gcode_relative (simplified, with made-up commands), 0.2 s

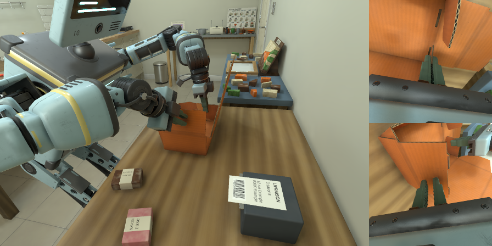R 522 -117 134, 38 65 -66, 3 70 71, 12. L 566 112 57, 17 -2 -99, 7 100 0, 2. Base. Camera 660 -635 438, -21 83 -51, 97 22 -5

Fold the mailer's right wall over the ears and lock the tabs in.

T1 G91 G1 X1.2 Y-0.6 Z-0.6
T2 G91 G1 X0.0 Y0.0 Z0.0 A0.0 B0.0 C0.0 S0.0
